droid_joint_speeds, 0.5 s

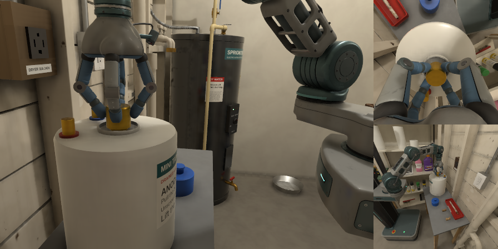R joints 40 -82 42 55 -2 83 -79, 551 222 287, 0 0 -100, -53 85 0, 36, tips 0 -28 156, 29 0 157, 0 28 157, -27 0 156. Torso joints 586. Camera 262 591 399, 36 -89 -29, -92 -38 4

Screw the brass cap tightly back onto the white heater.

[-0.06, 0.07, -0.05, 0.03, -0.01, 0.03, 2.01, 0.86, 0.000, 0.000, 0.000, 0.000, 0.000, 0.000, 0.000, 0.000, 0.000, 0.000, 0.000, 0.000, -0.018]
